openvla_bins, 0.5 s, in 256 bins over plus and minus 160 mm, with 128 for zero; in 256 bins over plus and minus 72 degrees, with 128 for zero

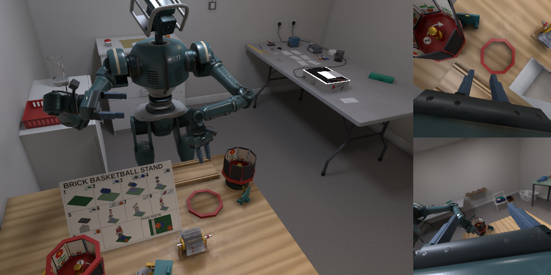R -281 -108 969, 98 -1 19, 15 61 -78, 110. L -8 97 1340, 20 92 34, -70 37 -61, 36. Base. Camera 1789, 3 -82 -57

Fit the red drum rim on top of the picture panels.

128 128 128 128 128 128 255 133 186 145 128 113 117 84 128 128 128
